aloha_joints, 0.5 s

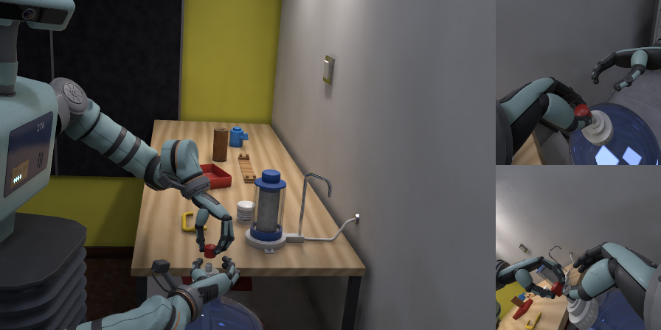R joints 21 19 -7 98 113 -58 36, 493 -68 139, -19 98 2, 98 19 0, 36, tips 13 15 104, 18 63 106, 3 64 105. L joints 52 29 -40 117 65 -103 98, 480 2 134, -5 -34 -94, -99 16 -1, 17, tips 12 -24 105, 18 -52 105, 4 -54 105. Torso joints 216. Base. Camera 592 -989 640, -5 95 -31, 99 7 7
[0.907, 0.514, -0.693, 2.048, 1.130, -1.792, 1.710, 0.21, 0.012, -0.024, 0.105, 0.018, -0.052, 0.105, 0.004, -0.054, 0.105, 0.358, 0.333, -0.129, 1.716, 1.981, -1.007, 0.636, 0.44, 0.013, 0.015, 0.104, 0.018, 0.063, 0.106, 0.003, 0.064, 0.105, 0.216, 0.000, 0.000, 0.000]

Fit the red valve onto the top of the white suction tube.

[0.907, 0.501, -0.698, 2.032, 1.111, -1.766, 1.689, 0.02, 0.014, -0.039, 0.101, 0.017, -0.042, 0.102, 0.003, -0.050, 0.104, 0.358, 0.333, -0.129, 1.717, 1.981, -1.007, 0.636, 0.44, 0.013, 0.015, 0.104, 0.018, 0.063, 0.106, 0.004, 0.064, 0.105, 0.216, 0.000, 0.000, 0.000]
